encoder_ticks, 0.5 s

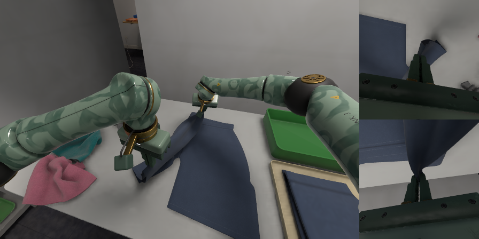R joints 102 31 -109 67 -132 70 -128, 716 -290 83, 45 -21 -87, 40 92 -1, 5. L joints 90 12 -73 108 135 -138 107, 418 0 180, 0 0 -100, 62 78 0, 2. Torso joints 235. Base. Head -15 42. Camera 192 -22 526, 72 -19 -67, -26 -97 0
3208,2401,802,2809,550,2839,591,5,3074,2179,1221,3277,3578,482,3266,2,235,0,0,2048,1876,2525

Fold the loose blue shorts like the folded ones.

3208,2398,802,2805,550,2839,590,2,3073,2181,1222,3277,3578,482,3264,2,235,-50,-63,2046,1876,2525
